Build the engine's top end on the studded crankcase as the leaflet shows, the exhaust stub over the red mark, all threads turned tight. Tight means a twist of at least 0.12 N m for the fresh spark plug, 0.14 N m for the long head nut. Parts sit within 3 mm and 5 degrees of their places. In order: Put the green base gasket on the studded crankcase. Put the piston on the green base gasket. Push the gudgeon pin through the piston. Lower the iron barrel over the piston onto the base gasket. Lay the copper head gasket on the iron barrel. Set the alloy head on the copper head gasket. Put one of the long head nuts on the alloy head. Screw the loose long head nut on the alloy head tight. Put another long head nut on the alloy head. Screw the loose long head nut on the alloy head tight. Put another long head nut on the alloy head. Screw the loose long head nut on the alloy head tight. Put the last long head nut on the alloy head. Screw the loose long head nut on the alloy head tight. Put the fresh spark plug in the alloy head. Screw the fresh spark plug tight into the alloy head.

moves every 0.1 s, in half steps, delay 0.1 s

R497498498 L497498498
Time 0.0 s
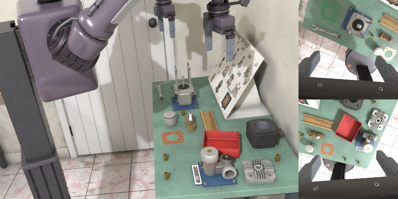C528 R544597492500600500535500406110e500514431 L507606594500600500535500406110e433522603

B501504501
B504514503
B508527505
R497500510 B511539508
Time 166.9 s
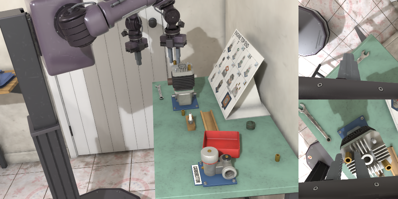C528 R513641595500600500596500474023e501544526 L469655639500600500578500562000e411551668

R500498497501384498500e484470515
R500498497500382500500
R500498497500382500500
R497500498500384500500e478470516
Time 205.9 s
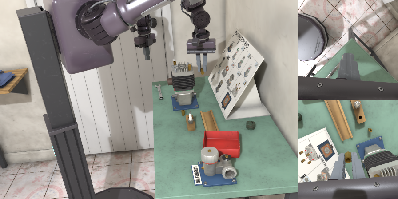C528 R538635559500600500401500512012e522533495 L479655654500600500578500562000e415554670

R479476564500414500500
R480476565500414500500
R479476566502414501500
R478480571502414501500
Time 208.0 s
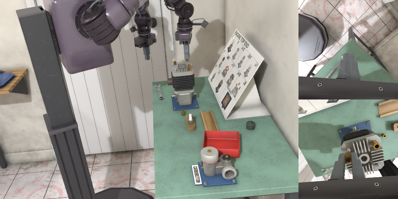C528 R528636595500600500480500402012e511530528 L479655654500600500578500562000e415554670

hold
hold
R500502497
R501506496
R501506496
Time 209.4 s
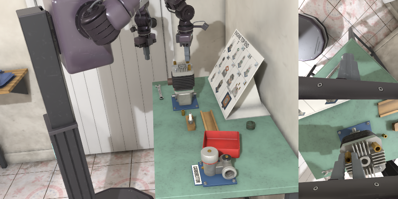C528 R528639595500600500467500406012e513533529 L479655654500600500578500562000e415554670

R498504496500598500500
R498502496501608498500
R500500497501608498500e512528497
R498498496500608500500
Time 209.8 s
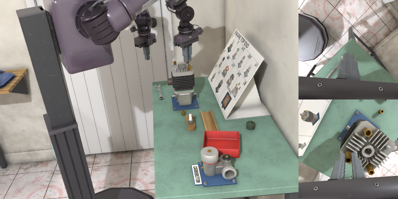C528 R528640595500600500412500453013e517539527 L480655654500600500578500562000e415554670

R497498498500608500500
R498498499500608500500
R498498499501610498500
R500498497501610498500e504518501
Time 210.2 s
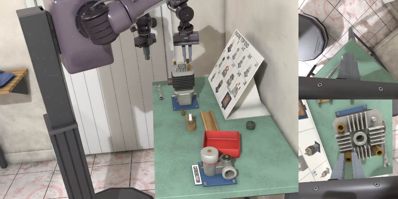C528 R528640595500600499406500533012e519546525 L479655654500600500578500562000e415554670

R500498497503608500500e502508501
R500498497501608498500e498504506
R500498497500610500500e496498505
R500498497501610498500e498502506
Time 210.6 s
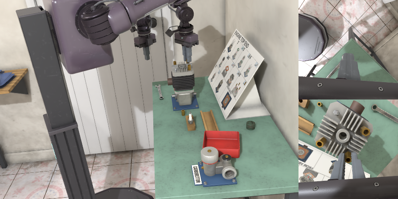C528 R528640595500600500461500592012e519546525 L479655654500600500578500562000e415554670

R500498497501608498500e497500508
R500498497500608500500e497502508
R500498497500610500500e498504506
R500498497501610498500e498504506
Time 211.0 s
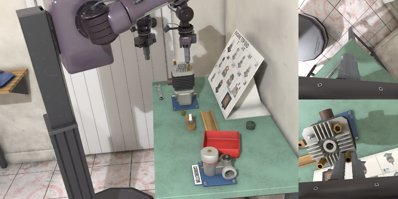C528 R528640595500600500541500591012e520547525 L479655654500600500578500562000e415554670

R500498497501608498500e499506504
R498498496500608500500e498504506
R498498496500610500500e496496505
R498498496501610498500e498498503
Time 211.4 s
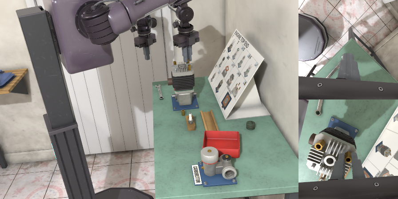C528 R528640595500600500595500531012e520546525 L480655654500600500578500562000e415554670

R498498496500608500500e498500503
R498498496500598500500e499508504
R498498496500582500500e497502508
R498498496500562500500
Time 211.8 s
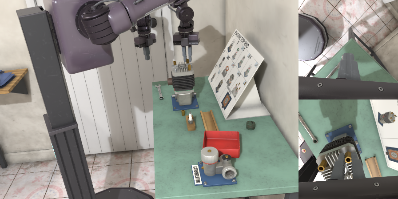C528 R528640595500600500590500456012e519547525 L480655654500600500578500562000e415554670

R498498496501542498500e498502506
R498498496500520500500
R498498496500506500500
hold
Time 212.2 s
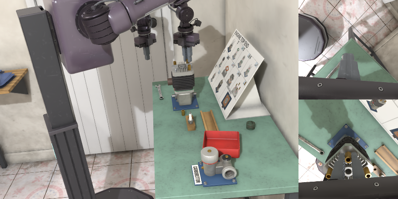C528 R528640595500600500575499434012e520547525 L480655654500600500578500562000e415554670

hold
R498498496500498500511
R498498496500494500500
R498498496500490500500
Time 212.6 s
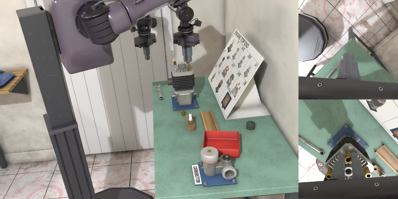C528 R528640595500600500576499435012e520546525 L480655654500600500578500562000e415554670

R498498496500484500500
R498498496500466500500
R498498496500444500500
R500498497500416500500e490478507
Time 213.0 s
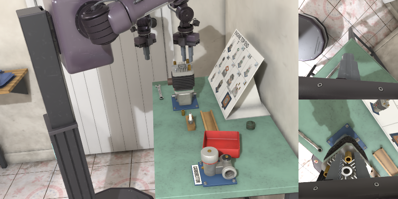C528 R528640595500600500587499451023e519545525 L479655654500600500578500562000e415554670

R500500497500394500500
R500498497500384500500e482470514
R497498498500382500500
R498498496500384500500
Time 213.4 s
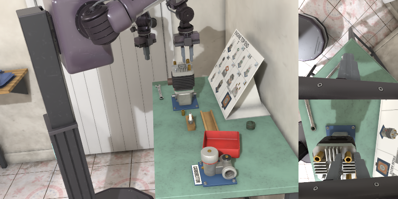C528 R528640595500600500596500529023e516538527 L479655654500600500578500562000e415554670

R498498496500384500500e478470516
R500498497500384500500
R500498497500384500500e490490510
R498500496500384500500e499504504
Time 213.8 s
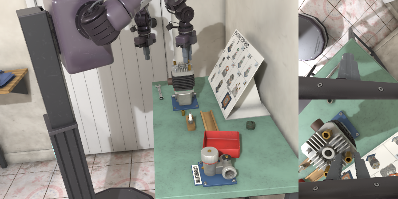C528 R528640595500600499538500593023e512532529 L479655654500600500578500562000e415554670

R500500497500384500500e499504504
R500498497500382500500e498502506
R500496497500382500500e499504504
R498498496500384500500e500506503
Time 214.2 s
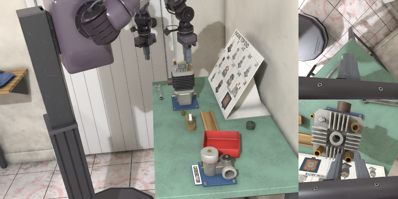C528 R528640595500600500452501588023e512532529 L480655654500600500578500562000e415554670

R498498496500384500500e500506503
R500498497500382500500e499504504
R500500497500384500500e498504506
R498500499500384500500e498504506
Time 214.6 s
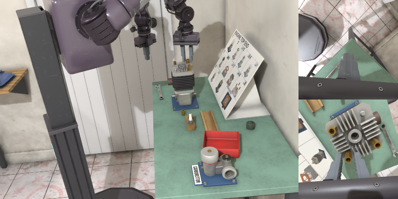C528 R528640595501600500402501518023e512532529 L479655654500600500578500562000e415554670

R497498498500382500500e498502506
R498498496500382500500e499502504
R498498496500386500500e501506506
R500498497500396500500e502510504
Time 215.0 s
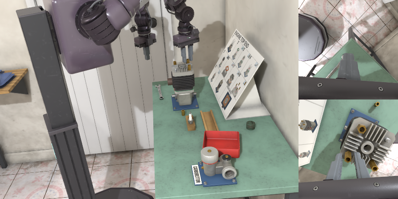C528 R528640595501600500424501435023e512532529 L479655654500600500578500562000e415554670

R500498497500410500500
R498500496500434500500e493498510
R498498496500456500500
R498498496500478500500
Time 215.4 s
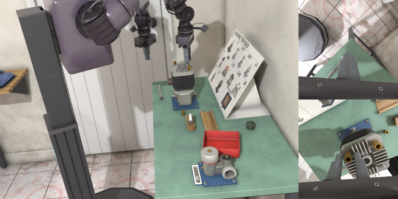C528 R528640595501600500474500403023e511531530 L479655654500600500578500562000e415554670

R500498497
hold
hold
R498500496500502500477
R498498496500504500500
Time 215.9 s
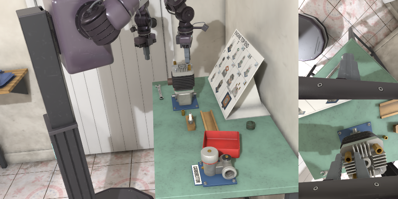C528 R528640595501600500480500402023e511531530 L480655654500600500578500562000e415554670

R498498496500508500500
R500498497500516500500
R500500497500536500500
R498500496500558500500
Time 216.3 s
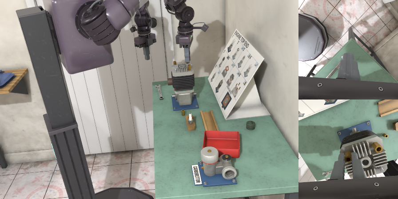C528 R528640595500600500470500405013e512532529 L479655654500600500578500562000e415554670

R498500496500584500500
R498500496500606500500
R498500496502614501500
R498500496503616500500
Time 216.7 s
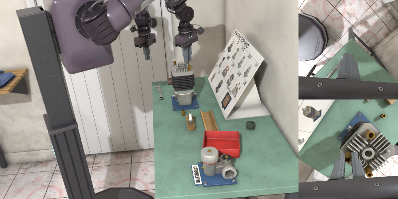C528 R528640595500600500416500445012e516538527 L480655654500600500578500562000e415554670

R498500496501616498500
R498500496500618500500
R498500496500618500500
R498500496500616500500e506526502
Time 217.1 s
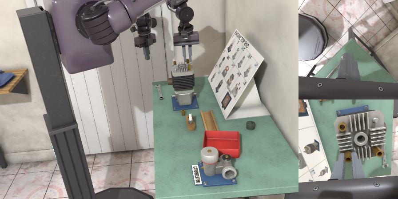C528 R528640595500600500405500531012e519546525 L479655654500600500578500562000e415554670

R498500496500616500500e501514506
R498500496500618500500e498504506
R498500496501616498500e498500503
R498500496501616498500e498504506
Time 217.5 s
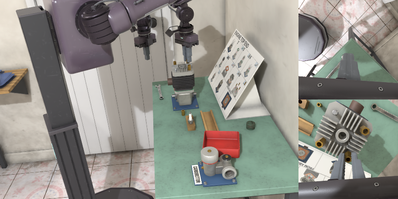C528 R528640595500600500464500593012e520547525 L479655654500600500578500562000e415554670

R498500496500618500500e496500509
R498500496500616500500e497502508
R498500496500616500500e499506504
R498500496502618501500e498502506
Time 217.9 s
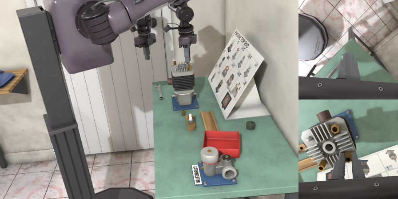C528 R528640595500600500549500587012e520547525 L479655654500600500578500562000e415554670

R498500496500618500500e496498505
R498500496500616500500e498506506
R498500496500616500500e498504506
R498498496500616500500e499506504
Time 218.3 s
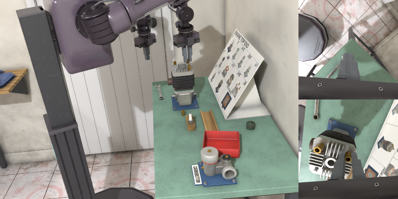C528 R528640595500600500599500516012e520547525 L479655654500600500578500562000e415554670

R498498496501604498500e499504504
R498498496501590498500
R498498496500568500500e498504506
R498498496500544500500e494492508
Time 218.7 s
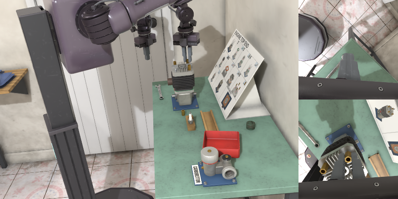C528 R528640595500600500584500445012e520547525 L480655654500600500578500562000e415554670

R498498496500522500500
hold
hold
R498498496500498500511
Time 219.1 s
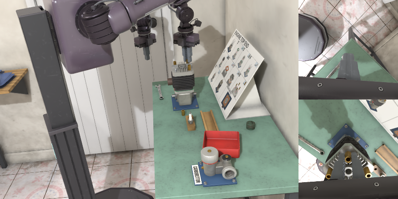C528 R528640595500600500575500434012e520547525 L479655654500600500578500562000e415554670

R498498496500494500500
R498498496500490500500
R498498496500484500500
R498498496500466500500
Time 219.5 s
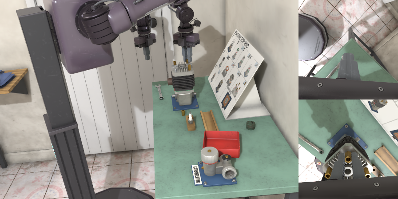C528 R528640595500600500580500440023e520546525 L479655654500600500578500562000e415554670

R500498497500444500500e490484510
R498500499500416500500
R498500499500394500500
R500498497500384500500e483470513
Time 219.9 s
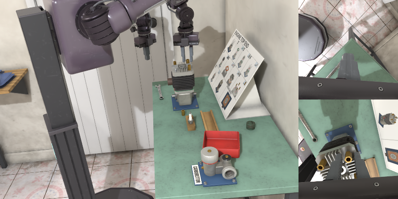C528 R528641595500600500600500496023e517542526 L479655654500600500578500562000e415554670

R500498497500382500500
R498498496500384500500
R498498496500384500500e478470516
R500498497500384500500e482478514
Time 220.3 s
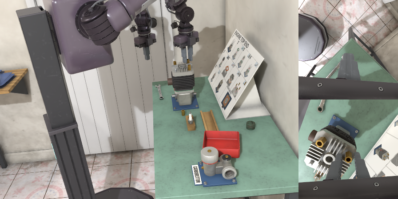C528 R528640595500600500566500575023e513534529 L479655654500600500578500562000e415554670

R500498497500384500500e491494509
R498500496500382500500e499504504
R498498496500382500500
R498498496500384500500e496500505
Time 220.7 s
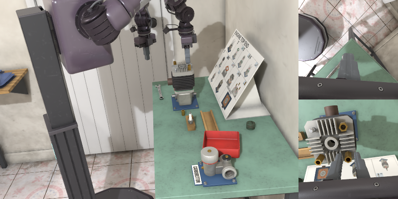C528 R528640595500600500483500599023e512532530 L480655654500600500578500562000e415554670

R500498497500384500500e503510502
R500498497500384500500e503508502
R498498499500384500500e499504504
R498500496500382500500e499504504
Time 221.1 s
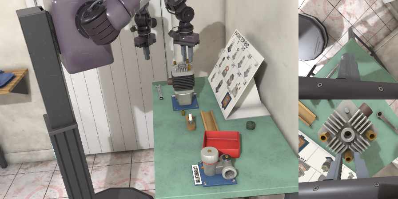C528 R528640595501600500413501549023e512533529 L480655654500600500578500562000e415554670

R498500496500382500500e499504504
R500498497500384500500e499504504
R500498497500384500500e498504506
R500498497500384500500e498504506
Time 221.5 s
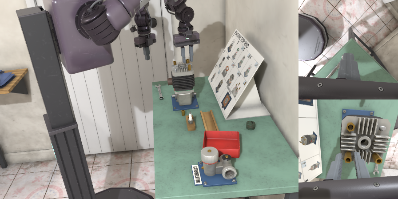C528 R528640595501600500407501463023e512532529 L479655654500600500578500562000e415554670

R498498496500384500500e501506506
R498498496500396500500e502508504
R500498497500412500500
R498498499500434500500
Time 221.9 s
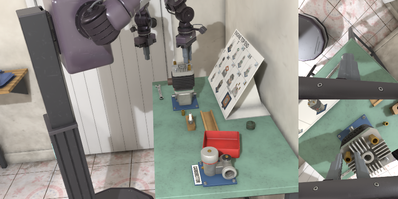C528 R528640595500600500460500408023e512532529 L479655654500600500578500562000e415554670

R498498496500456500500
R498500496500478500500
hold
hold
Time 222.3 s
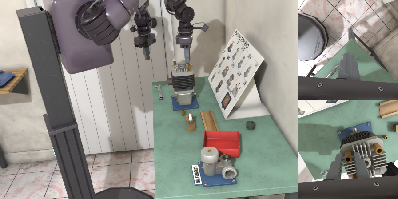C528 R528640595501600500480500402023e510530530 L479655654500600500578500562000e415554670

R498498496500502500477
R498498496500504500500
R498498496500508500500
R500498497500516500500
R500500497500536500500
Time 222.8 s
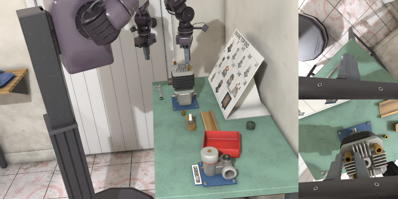C528 R528640595500600500476500403014e511531530 L479655654500600500578500562000e415554670

R498500496500558500500
R498500496500584500500
R498500496500606500500
R498500496500614500500
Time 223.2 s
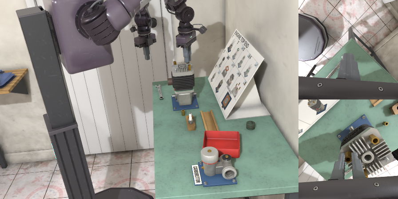C528 R528640595500600500430500428012e514536528 L479655654500600500578500562000e415554670

R498500496502616501500
R498500496503616500500
R498500496501616498500
R500500497500618500500
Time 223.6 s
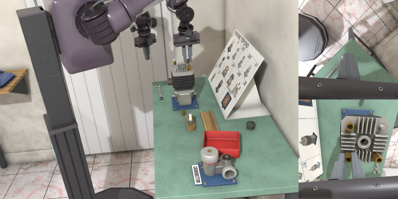C528 R528640595500600500400500508012e518543525 L479655654500600500578500562000e415554670

R500500497500618500500
R500500497500616500500e502516504
R500500497500616500500e497502508
R500500497501618498500e498502506
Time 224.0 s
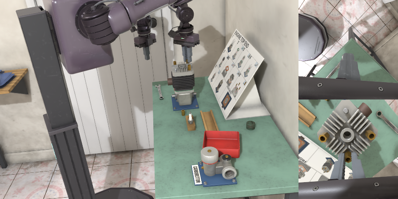C528 R528640595500600500444500583012e520547525 L479655654500600500578500562000e415554670

R500500497501618498500e498504506
R498500496500616500500e496498505
R498500496500616500500e498504506
R498500496500616500500e499504504
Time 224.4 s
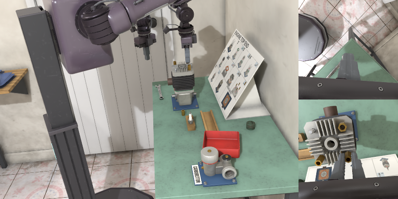C528 R528640595500600500529500596012e520547525 L479655654500600500578500562000e415554670

R498500496500618500500e497502508
R498500496500616500500e498506506
R498500496501616498500e498504506
R498500496501618498500e498498503
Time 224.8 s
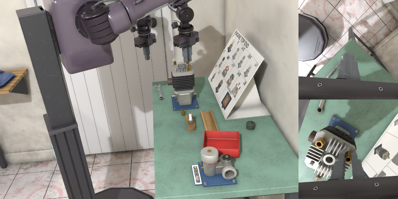C528 R528641595500600500593500538012e520547525 L479655654500600500578500562000e415554670

R498500496500616500500e497502508
R498500496500604500500e497502508
R498500496500588500500
R498500496500566500500
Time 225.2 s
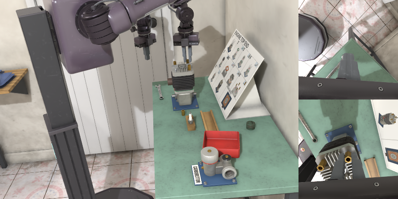C528 R528641595500600500591499458012e520547525 L479655654500600500578500562000e415554670

R498500496500544500500e499502502
R498498496500522500500
R498498496500508500500
hold
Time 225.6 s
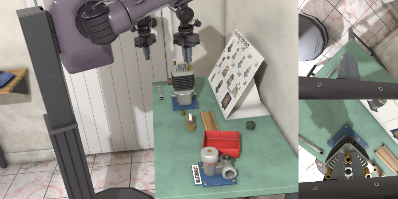C528 R528641595500600500575500434012e520548525 L479655654500600500578500562000e415554670

hold
R498498496500496500511
R498498496500494500500
R498498496500492500500
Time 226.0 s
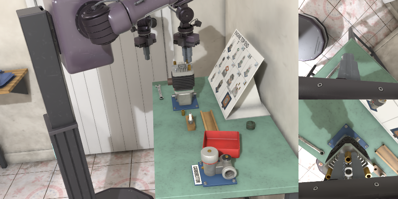C528 R528641595500600500576500435012e520547525 L479655654500600500578500562000e415554670

R498498496500484500500
R498498496500466500500
R500498497500442500500
R498500499500416500500e488478513
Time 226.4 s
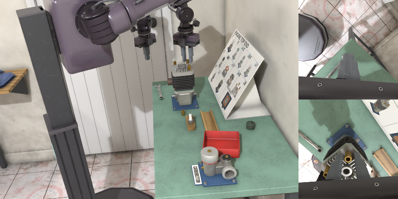C528 R528641595500600500587500451023e519546525 L479655654500600500578500562000e415554670

R498500499500394500500
R498498496500386500500
R498498496500384500500e482470514
R500498497500382500500
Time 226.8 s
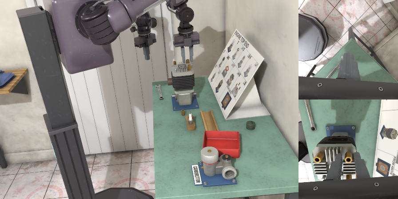C528 R528641595500600500596500528023e516539527 L479655654500600500578500562000e415554670

R500498497500382500500
R498498496500384500500
R500498497500384500500
R500498497500384500500e491494509
